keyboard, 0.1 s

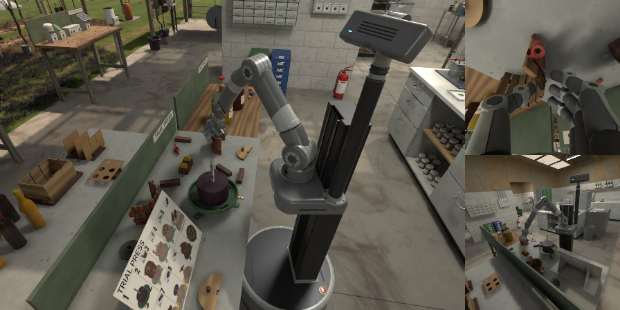R -112 905 1377, -22 91 36, -85 0 -53, 24, tips 0 -25 176, 30 23 178, 0 23 178, -30 23 178. Base. Camera 1790, 1 61 79, 100 -1 0

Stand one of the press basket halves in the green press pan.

> f1
